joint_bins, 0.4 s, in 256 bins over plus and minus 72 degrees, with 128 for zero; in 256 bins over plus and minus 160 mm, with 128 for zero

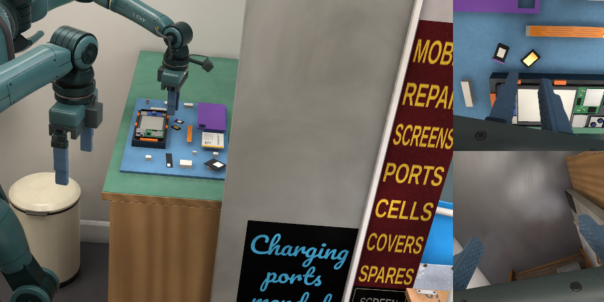R joints 110 55 -90 121 -72 98 -112, 363 -206 262, 0 0 -100, 0 100 0, 110. L joints 89 82 -104 100 -92 75 17, 397 457 67, 0 -1 -100, -3 -100 1, 25. Torso joints 432. Base. Camera 729 -1193 880, -9 87 -48, 98 16 10

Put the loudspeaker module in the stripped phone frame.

128 128 128 128 128 128 128 255 130 122 124 122 129 126 78 57 127 128 128 128
